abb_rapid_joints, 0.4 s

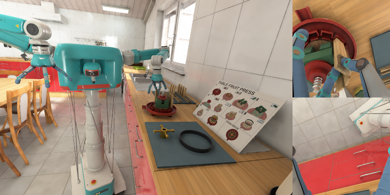R joints 105 74 -88 122 111 -82 -30, 372 -240 245, 1 0 -100, -13 99 0, 126, tips 0 -95 108, 95 0 109, 0 95 109, -93 0 110. L joints 59 98 -62 134 -89 84 -127, 308 408 150, -1 14 -99, -100 -2 1, 2, tips 0 8 123, 75 0 122, 0 -7 123, -75 0 122. Torso joints 533. Base. Camera 1104 -155 416, -81 48 -32, 49 87 8
T_ROB_R: MoveAbsJ [104.8,73.7,-87.9,122.0,110.8,-81.7,-30.5], vmax, fine, tool0;
T_ROB_R: g_MoveTo 126.1;
T_ROB_R: Set_thumb [0.0,-94.6,107.7];
T_ROB_R: Set_index [94.9,0.0,108.8];
T_ROB_R: Set_middle [0.0,95.1,108.6];
T_ROB_R: Set_ring [-92.8,0.0,110.1];
T_ROB_L: MoveAbsJ [59.4,98.4,-62.1,134.3,-89.3,84.4,-127.0], vmax, fine, tool0;
T_ROB_L: g_MoveTo 2.0;
T_ROB_L: Set_thumb [0.0,8.1,122.9];
T_ROB_L: Set_index [74.7,0.0,121.6];
T_ROB_L: Set_middle [0.0,-7.3,123.0];
T_ROB_L: Set_ring [-75.3,0.0,121.9];
Set_torso [532.8];
Set_base [0.0,0.0,0.0];

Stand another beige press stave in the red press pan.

T_ROB_R: MoveAbsJ [104.9,73.7,-87.9,121.9,110.8,-81.7,-30.5], vmax, fine, tool0;
T_ROB_R: Set_thumb [0.0,-94.7,107.7];
T_ROB_R: Set_index [95.2,0.0,108.5];
T_ROB_R: Set_middle [0.0,94.8,108.9];
T_ROB_R: Set_ring [-94.8,0.0,108.2];
T_ROB_L: MoveAbsJ [59.4,97.4,-64.2,134.4,-91.6,83.8,-126.0], vmax, fine, tool0;
T_ROB_L: g_MoveTo 0.0;
T_ROB_L: Set_thumb [0.0,-7.7,112.9];
T_ROB_L: Set_index [74.8,0.0,121.5];
T_ROB_L: Set_middle [0.0,16.4,106.3];
T_ROB_L: Set_ring [-75.4,0.0,121.7];
